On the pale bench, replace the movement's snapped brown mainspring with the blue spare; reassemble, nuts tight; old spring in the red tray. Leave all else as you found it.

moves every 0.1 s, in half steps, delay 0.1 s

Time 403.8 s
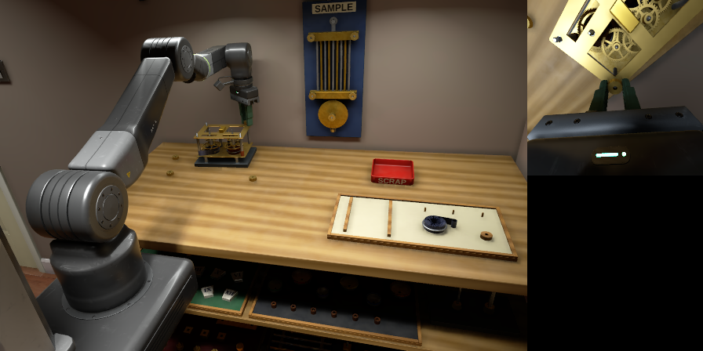C528 R474624568500600500427500568022e437548485

R499496499500392500500
R499498499500390500500
R499498499500390500500
R499498499500392500500
R499498499500392500500
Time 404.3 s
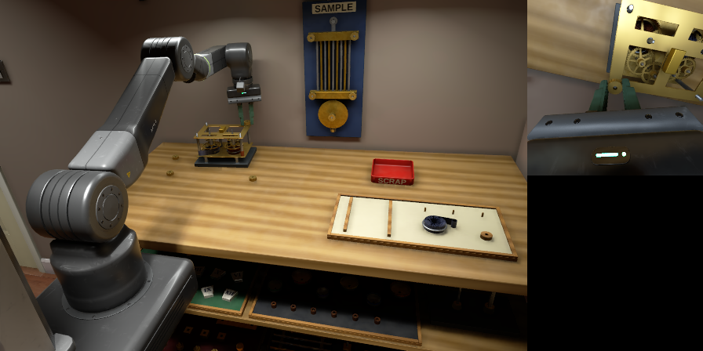C528 R474624568500600500403500474022e437548485

R499496499500390500500
R499496499500390500500
R499498499500392500500
R499498499500392500500
R499498499500390500500
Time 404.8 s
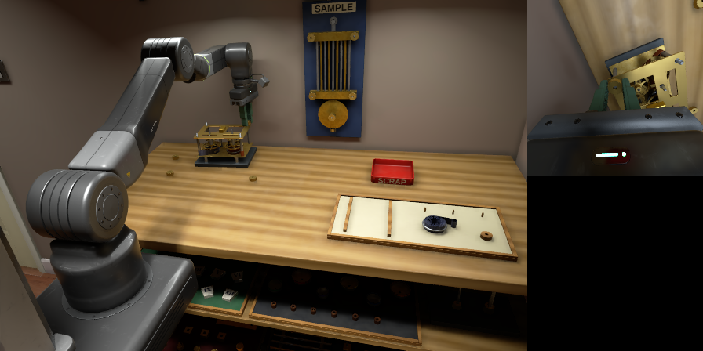C528 R474624568500600500470500405022e437549485

R499498499500398500500
R499498499500436500500
R499498499500476500500
hold
hold
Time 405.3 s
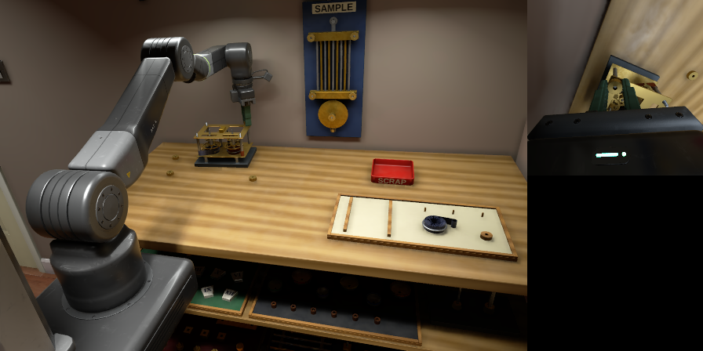C528 R474624568500600500529500404022e437548485

R499498499500500500510
R499498499500500500508
hold
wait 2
R500498497500502500500
R500498497500508500500
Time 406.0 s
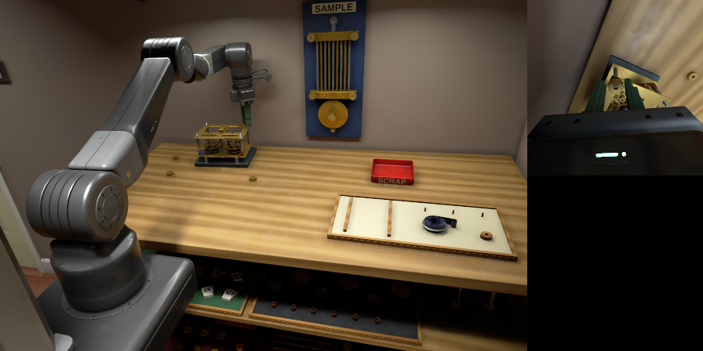C528 R474624569500600500529500404030e437549485

R500498497500546500500
R499498496500586500500
R499498496500606500500
R500498497501608499500
R499498499501608499500
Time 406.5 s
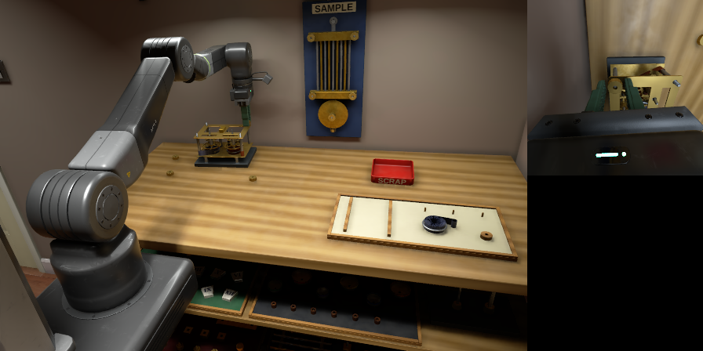C528 R474624568500600500467500406030e437548485

R499498499500610500500
R500498497501610501500
R500498497501608501500
R500496497500608500500
R499498499500610500500
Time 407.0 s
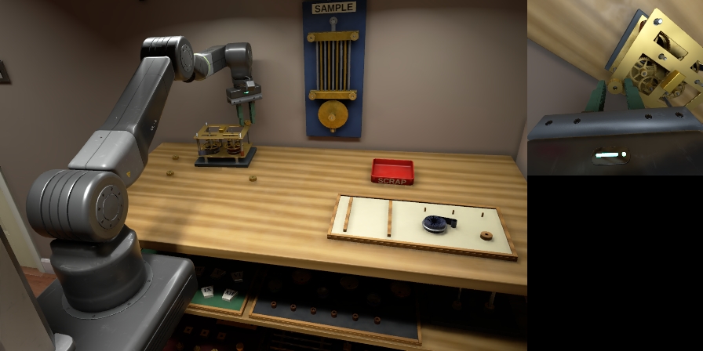C528 R474624568500600500403500478030e437548485

R499500499500610500500
R500498497500608500500
R500498497500608500500
R500498497500610500500
R499498496501610501500
